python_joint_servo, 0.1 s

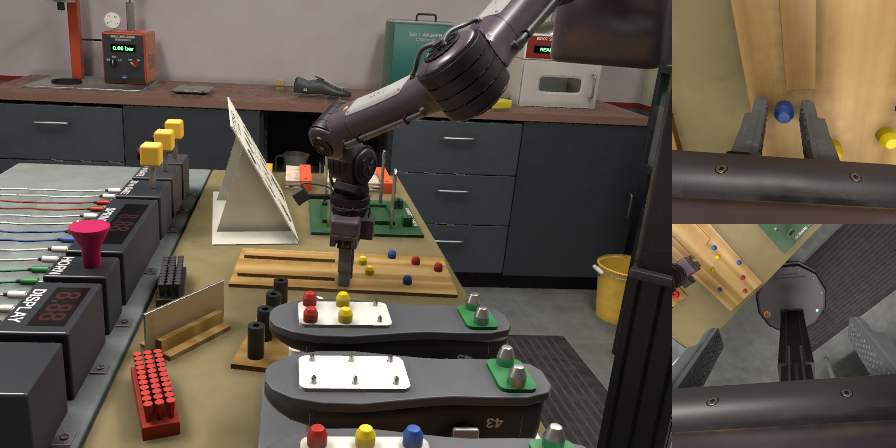R joints 148 11 -101 98 -84 56 174, 377 23 589, 0 0 -100, 0 -100 0, 110. L joints 9 54 -37 90 -63 -36 121, 371 349 20, 0 0 -100, 44 -90 0, 27. Torso joints 938. Base. Camera -238 1269 487, 54 -78 -32, -81 -58 5
right.servo_j([2.579, 0.197, -1.759, 1.706, -1.464, 0.969, 3.041])
right.gripper.move(0.110)
left.servo_j([0.152, 0.949, -0.638, 1.565, -1.106, -0.625, 2.119])
left.gripper.move(0.027)
torso.move(0.938)
base.move(0.000, 0.000, 0.000)

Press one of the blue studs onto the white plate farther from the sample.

left.servo_j([0.151, 0.950, -0.638, 1.566, -1.104, -0.625, 2.119])
